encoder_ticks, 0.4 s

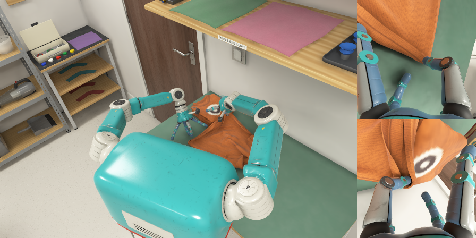R joints 96 18 -104 58 91 -24 27, 651 59 899, 52 47 -71, 52 48 70, 33, tips 0 -23 123, 90 0 114, 0 23 123, -93 0 112. L joints 63 44 -63 74 -70 84 -94, 466 170 831, -37 -44 -82, -54 -62 57, 35, tips 0 24 123, 95 0 110, 0 -24 123, -96 0 109. Torso joints 411. Base. Camera -388 -381 1895, 60 42 -68, 46 -88 -14
3145,2250,865,2713,3080,1779,2358,33,0,-23,123,90,0,114,0,23,123,-93,0,112,2766,2547,1330,2890,1250,3004,974,35,0,24,123,95,0,110,0,-24,123,-96,0,109,411,0,0,2048

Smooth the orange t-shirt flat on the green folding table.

3147,2243,885,2691,3101,1760,2325,33,0,-23,123,94,0,111,0,24,123,-95,0,110,2769,2551,1333,2854,1255,3023,940,35,0,25,123,97,0,109,0,-25,123,-96,0,109,411,0,0,2048
